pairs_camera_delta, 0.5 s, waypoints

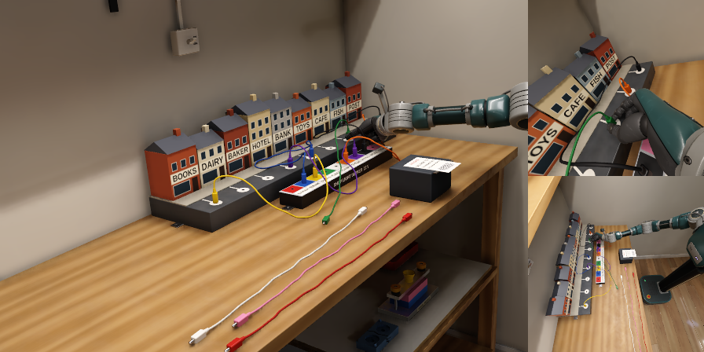R 260 -121 1806, -76 37 53, 46 -26 85, 0, tips 17 38 124, 16 58 126, 7 45 62, -10 43 56, -22 42 51. Base. Camera 550, -8 -94 -32

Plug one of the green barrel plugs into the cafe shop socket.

position x=-1 y=+11 z=+1 rotation rx=-0.4 ry=+0.2 rz=-0.8 thumb thumb_x=+2 thumb_y=+33 thumb_z=-17 index index_x=+7 index_y=-35 index_z=-19 middle middle_x=+0 middle_y=+0 middle_z=+0 ring ring_x=+0 ring_y=+0 ring_z=+0 little little_x=+1 little_y=+0 little_z=+1 | base forward=+0 left=+0 turn_left=+0.0
